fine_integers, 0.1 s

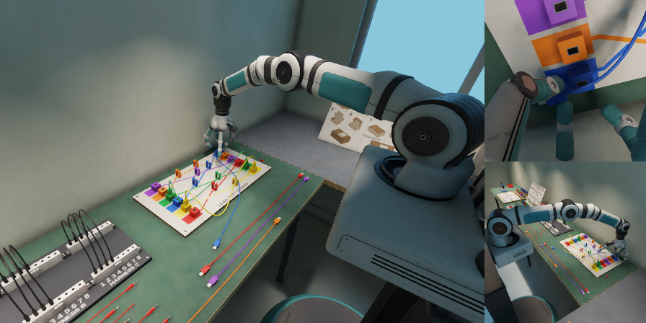R 734 -288 819, 0 0 -100, 97 24 0, 38, tips 0 -16 148, 112 -37 129, 27 43 147, -8 11 147, -74 -24 147. Base. Camera 162 532 1367, 41 -74 -54, -85 -52 7
73394,-28780,81915,19378,24709,21,3810,0,-1619,14767,11233,-3678,12916,2713,4348,14733,-836,1087,14720,-7449,-2423,14660,0,0,0

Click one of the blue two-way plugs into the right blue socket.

73414,-28768,81125,19654,24505,14,3560,0,-1614,14570,11136,-3580,12915,2674,4365,14784,-479,792,14572,-7502,-2475,14639,4,0,-1
